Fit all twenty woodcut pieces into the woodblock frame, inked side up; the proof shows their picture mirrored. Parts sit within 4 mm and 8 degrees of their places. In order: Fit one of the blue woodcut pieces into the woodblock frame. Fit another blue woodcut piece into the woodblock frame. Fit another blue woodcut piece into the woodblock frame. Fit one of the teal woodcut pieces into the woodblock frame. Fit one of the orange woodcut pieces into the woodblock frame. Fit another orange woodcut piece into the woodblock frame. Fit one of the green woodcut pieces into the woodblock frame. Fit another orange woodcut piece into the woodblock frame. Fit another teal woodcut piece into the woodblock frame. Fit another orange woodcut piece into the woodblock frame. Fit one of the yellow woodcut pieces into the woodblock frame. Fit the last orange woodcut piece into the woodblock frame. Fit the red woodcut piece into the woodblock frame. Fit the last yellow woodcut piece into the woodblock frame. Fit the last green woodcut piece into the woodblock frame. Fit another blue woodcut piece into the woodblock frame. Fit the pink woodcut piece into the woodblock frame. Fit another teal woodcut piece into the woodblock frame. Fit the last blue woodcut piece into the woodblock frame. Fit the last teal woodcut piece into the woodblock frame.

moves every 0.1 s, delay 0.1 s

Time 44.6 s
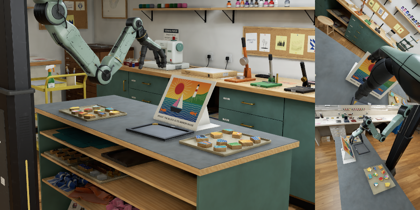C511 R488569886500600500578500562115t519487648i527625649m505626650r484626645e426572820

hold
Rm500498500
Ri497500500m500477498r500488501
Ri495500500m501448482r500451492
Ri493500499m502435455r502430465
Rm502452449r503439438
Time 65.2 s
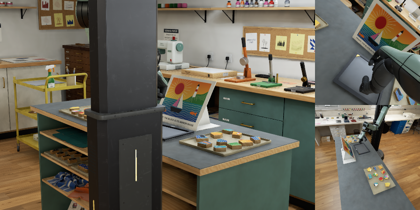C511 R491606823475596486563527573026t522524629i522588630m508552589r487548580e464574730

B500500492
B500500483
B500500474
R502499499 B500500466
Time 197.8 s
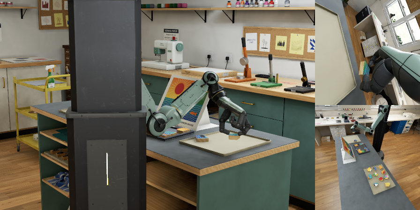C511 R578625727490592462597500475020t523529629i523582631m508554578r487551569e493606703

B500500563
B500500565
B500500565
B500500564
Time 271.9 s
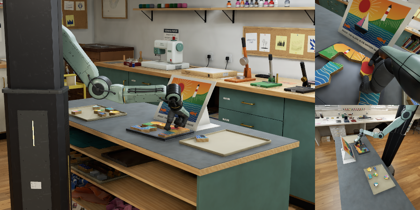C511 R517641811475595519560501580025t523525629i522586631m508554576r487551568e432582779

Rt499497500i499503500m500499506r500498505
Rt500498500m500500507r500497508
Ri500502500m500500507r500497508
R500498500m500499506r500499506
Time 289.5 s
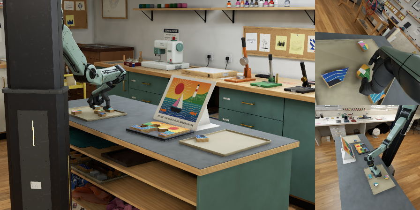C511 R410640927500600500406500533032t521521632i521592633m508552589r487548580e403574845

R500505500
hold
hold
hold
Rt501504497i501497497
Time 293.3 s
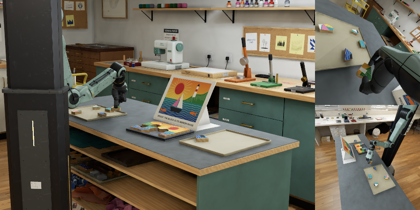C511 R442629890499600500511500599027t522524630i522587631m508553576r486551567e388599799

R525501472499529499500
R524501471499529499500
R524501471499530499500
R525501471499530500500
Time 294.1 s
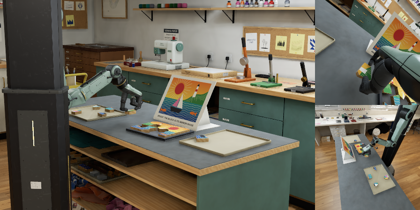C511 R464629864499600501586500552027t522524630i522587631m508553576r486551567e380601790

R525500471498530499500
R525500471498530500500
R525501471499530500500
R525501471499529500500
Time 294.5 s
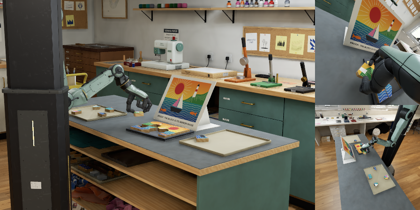C511 R475629851499600501600501508027t522524630i522587631m508553576r486551567e383600792

R525500472498529500500
R525501471498530500500
R524504471499530500500
R522507474499527500500
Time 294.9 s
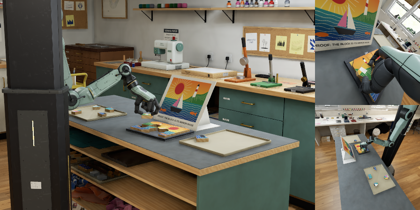C511 R485629838499600501593501464027t522524630i522587631m508553576r486551567e390599796

R519510479498522500500
R514511485498516500500
R508509490499511500500
R504506495499506499500
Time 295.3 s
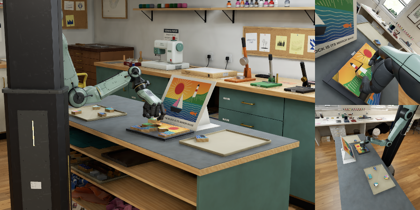C511 R494634829499600501576501435027t522524630i522587631m508553576r486551567e398597800

R501503498
hold
hold
hold
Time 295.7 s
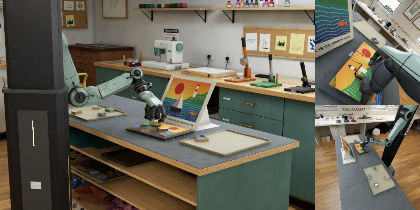C511 R495635827500600500572500431027t522524630i522587631m508553576r486551567e399596800

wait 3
R500501500501500499500
R500502500502500498500
R499503499502500498500
R499504499
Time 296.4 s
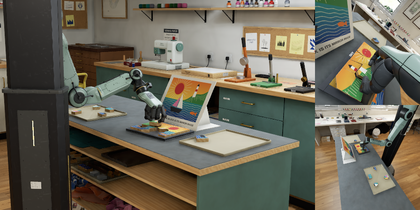C511 R495636827502600502572500431027t522524630i522587631m508553576r486551567e398597799

R500504500501500499500
R501504501
R500504500
hold
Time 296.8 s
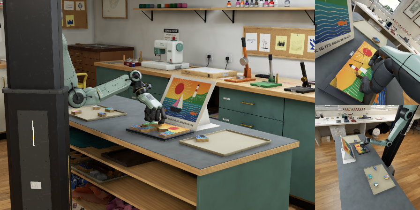C511 R495638828503600503572500431027t522524630i522587631m508553576r486551567e397597798

hold
hold
R500501500
R500503500
R500504500
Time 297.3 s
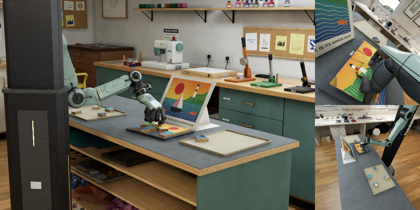C511 R495638827503600503572500431027t522524630i522587631m508553576r486551567e397597798

R500504500
R500503500
R500502500500499500500
hold
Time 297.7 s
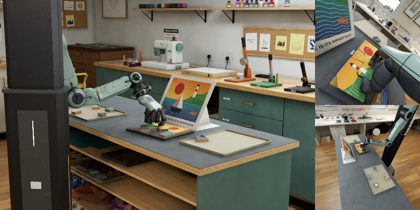C511 R495640827503600503572500431027t522524630i522587631m508553576r486551567e397597798

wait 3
Rt500505498i501495499
Rt500501500i500499500
Rt500499500i500501500
hold
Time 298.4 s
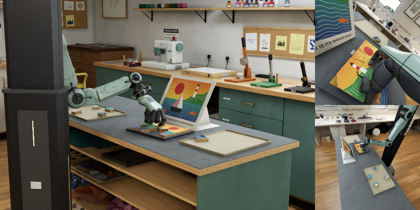C511 R495640827503600503573500431027t522524630i522587631m508553576r486551567e397597798

Rt500498500i500502500
Rt499497502i499504501m500499504r500499504
Rt499498501m500499508r500499506
Rm500498509r500500508
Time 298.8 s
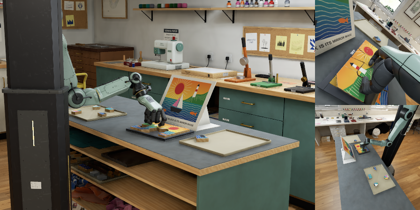C511 R495640827503600503573500431030t522522630i522589631m508553577r487551568e397597798

R500498500m500500507r500499507
R500495500m500500504r500498505
R500491500m500501503r500498504
R500489500
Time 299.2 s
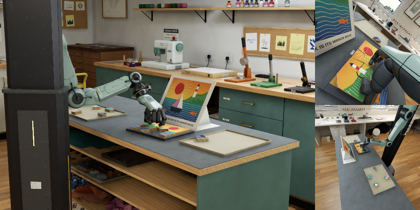C511 R495639827503600503573500431031t521521631i521591632m508552587r487549577e397597798

R500491500m500500502
Rr500500501
R500499500m500500501
hold
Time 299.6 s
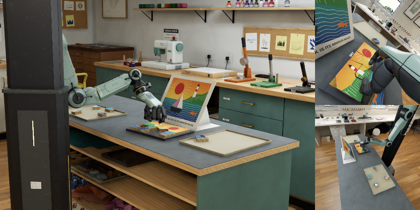C511 R495636827503600503573500431031t521521631i521591632m508552589r487548579e397597798

hold
R496492504500498500500t501503498i501497498
R491485509500496500500t501505498i501495498
R483486517500492500500
R474489526499487501500i500496500
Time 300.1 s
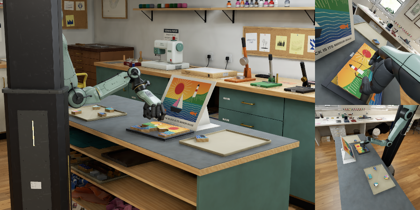C511 R493632829503600503575500434028t522524629i522589630m508552590r487548580e396597799

R465493536499483501500i500496500
R458496544500480501500t500502500
R455498546500478501500t500500499i500499500
R455499546500477501500t500503499i500497499m500500499r500500499
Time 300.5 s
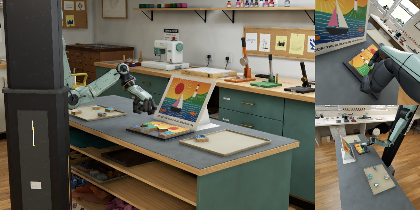C511 R478629844502600502589499454022t522527629i523584630m508552590r487548580e388599798

R455500547500477501500t500502500i500499500m499500500r500501500
R455501547500477501500t500501500i500498499m500500499r500500499
R454501547501477501500t501504499i501496499m500500497r500500498
R454500547501477501500t500501500i500501500m500500501r500500501
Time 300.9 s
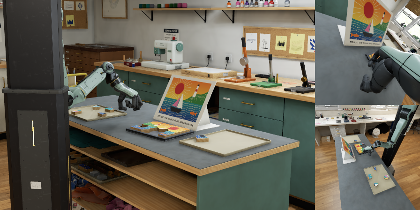C511 R458629864501600501599499487019t522529628i523582630m507552589r487549579e381600796

R454500547500477501500r500500501
R455501548500477501500i499503501m500500502
R455504548500477501500
R456508546500478501500
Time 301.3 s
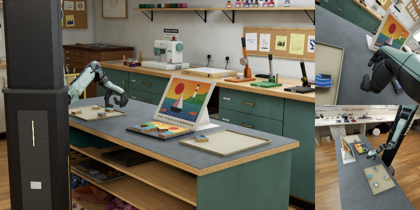C511 R438629884501600500598499521018t522530628i523583630m508552590r487548580e379600798

R462512539501481501500
R470516531501485501500
R480516521501490501500
R488512513501494501500
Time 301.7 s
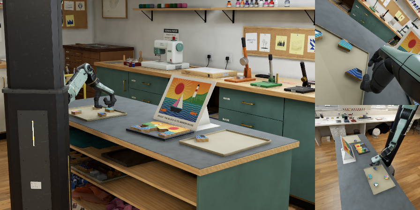C511 R421634901501600499588499548018t522530628i523583630m508552590r487548580e377599802

R495507506
hold
R500500500
hold
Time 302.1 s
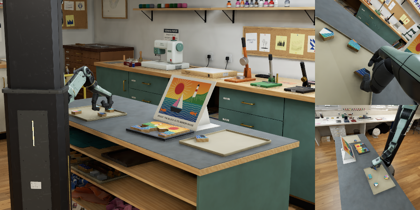C511 R418637905500600500585500552018t522530628i523583630m508552590r487548580e377599803

hold
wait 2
R500504500
R500509501
R500510501
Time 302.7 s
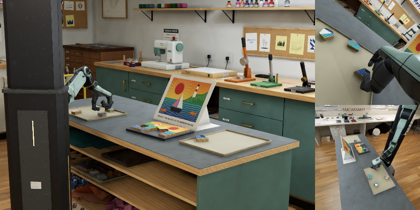C511 R418638905500600500585500552018t522530628i523583630m508552590r487548580e377599803

R500509500
R500507500
R500504500
hold
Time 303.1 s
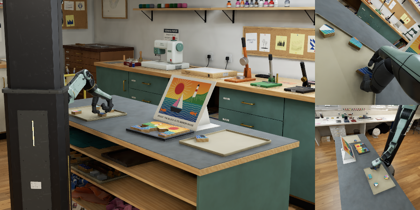C511 R418642905500600500585500552018t522530628i523583630m508552590r487548580e377599802

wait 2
Rt500503500i500497500
Rt500504500i500495500
Ri501495500
Rt500503500i501495500
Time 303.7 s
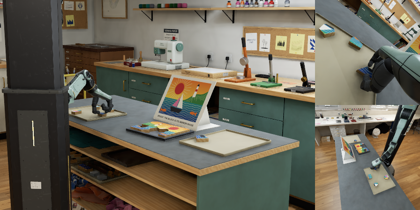C511 R418642905500600500585500552015t522532628i523581630m508552590r487548580e377599802

Rt500499500i500499500
Rt500502499i500496498m500500498r500500498
Rt501505498i501494497m500500496r500500496
Rt501506498i501494497
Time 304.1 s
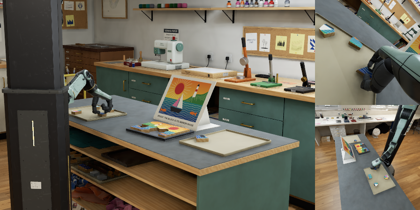C511 R418642905500600500585500552014t522532629i523579631m508552589r487548579e377599802

Rt501508497i502492497m500500496r500500496
Ri501492497m500500496r500500497
Rm500500496r500500497
Rm500500496r500501497
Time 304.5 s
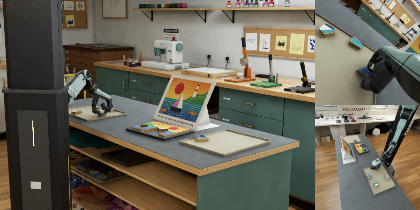C511 R418642905500600500585500552014t523533629i524579631m508552584r487549574e377599802

hold
R500499500m500500496r500501497
R500495500
R500490500m500501497r500501497
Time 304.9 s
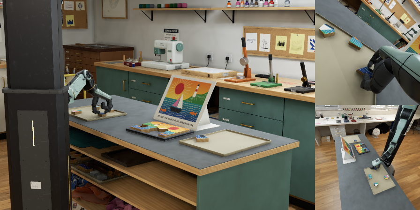C511 R418642905500600500585500552014t523533629i523579631m508552579r487550571e377599802

R500484500
R502482498
R505482493500499500500m500501499r500501499
R510484485
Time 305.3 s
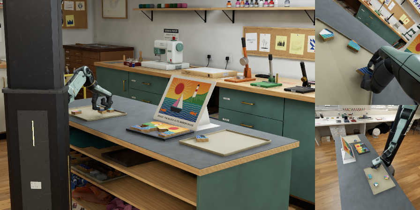C511 R418636905500600500585500552014t523533629i523579631m508553577r487551568e377599803

R517487475499498501500
R524491465499497501500
R532494455500497500500
R535498449500497500500
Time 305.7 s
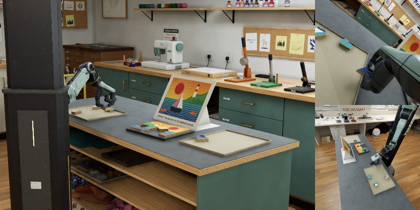C511 R425630894499600500583501555014t523533629i523579631m508554576r486551567e377600797

R535499448500497500500
R534500450500497499500
R532501454499497499500
R531501456499497499500
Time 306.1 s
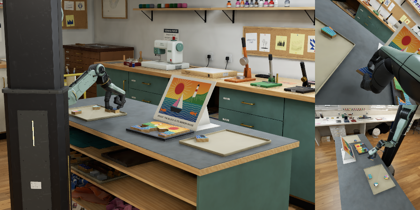C511 R441629872499600501580500559014t523533629i523579631m508554576r486551567e373601784

R531500456499497499500
R530500456500497499500
R530500456500497500500
R530500456499497500500
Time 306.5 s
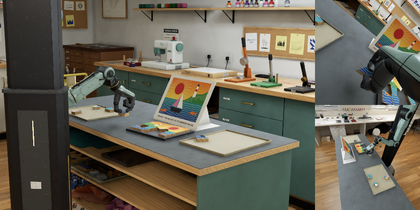C511 R455629852500600501577500564014t523533629i523579631m508554576r486551567e370601781

R531500456499498499500
R532501456499498499500
R532500454499497500500
R533502451499497500500
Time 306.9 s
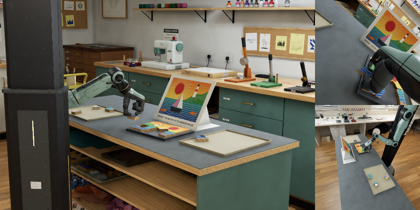C511 R469629833500600501574499567014t523533629i523579631m508554576r486551567e373601783

R535505450499497500500
R531508456499497500500
R525511465499498500500
R517511476499499500500
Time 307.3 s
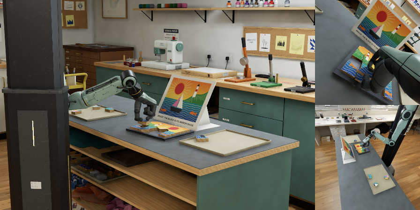C511 R484631812499600501571499571014t523533629i523579631m508554576r486551567e384601783

R510508486499499499500
R504504494
hold
hold
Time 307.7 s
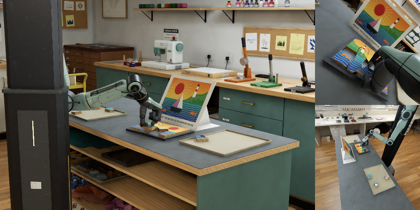C511 R489635805500600501569499572014t523533629i523579631m508554576r486551567e389600782

hold
R500500500
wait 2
R500501500
R500503500499499500500
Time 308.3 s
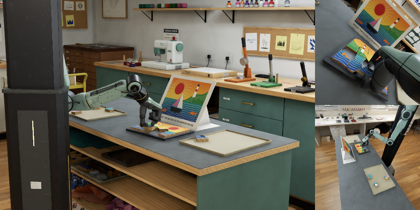C511 R489635805500600500569500572014t523533629i523579631m508554576r486551567e388600782

R500504500
R501504500
R500504500
R500504500
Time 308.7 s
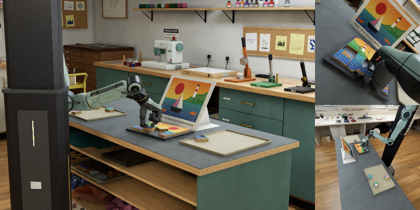C511 R489637805500600500569500573014t523533629i523579631m508554576r486551567e389600782

R500504500t499507497
R500505500
R499505500
R499504500
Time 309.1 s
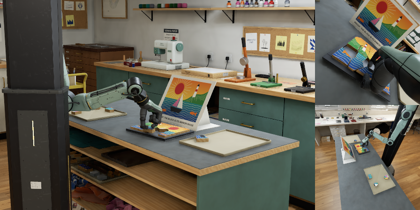C511 R489639805500600500569500573014t522533629i523579631m508554576r486551567e388600782

R499503500
R498502501
R496502502
R495502502
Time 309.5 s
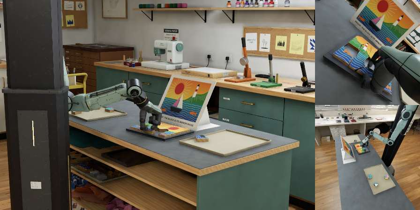C511 R489640805500600500569500573014t522533629i523579631m508554576r486551567e387600782

R496502501
R498502500
hold
hold
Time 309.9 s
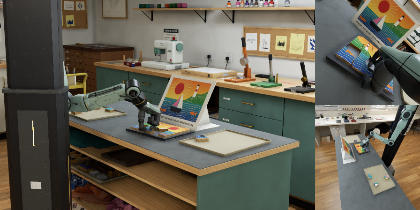C511 R487641805500600500569500573014t522533629i523579631m508554576r486551567e386600782

Rt500506497i501493497
Rt500503499i501497499
Rt500499500i500501500
hold
Rt500498500
Ri500502500
Rt500497500i500503500
